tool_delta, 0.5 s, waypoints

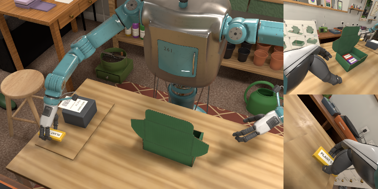R -406 950 787, -10 99 3, -32 0 -95, 40, tips 15 19 124, 21 74 125, 5 74 125. L 360 851 714, -57 71 42, 60 0 80, 75, tips 15 -2 124, 21 -92 126, 4 -92 125. Base. Camera 1728, -2 68 73, 100 2 0

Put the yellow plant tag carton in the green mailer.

R537472425499501485485t501516497i500490498m500494498 L500500499500500500499t500499500i500500501m500499500 B501500500
